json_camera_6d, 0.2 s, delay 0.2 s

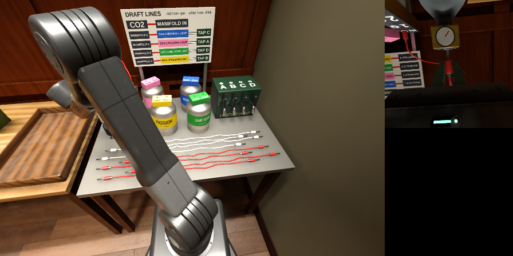R -456 -212 753, -13 -44 89, -99 10 -10, 15. Base. Head -2 45. Camera 697, 0 -71 -71
{"arm": {"position": [-0.456, -0.212, 0.753], "rotation": [0.047, 0.893, 0.448, -0.990, 0.102, -0.098], "gripper": 0.015}, "base": [0.000, 0.000, 0.000], "head": [-0.043, 0.786]}

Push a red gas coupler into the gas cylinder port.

{"arm": {"position": [-0.456, -0.202, 0.763], "rotation": [0.045, 0.892, 0.450, -0.990, 0.100, -0.099], "gripper": 0.000}, "base": [0.000, 0.000, 0.000], "head": [-0.043, 0.786]}
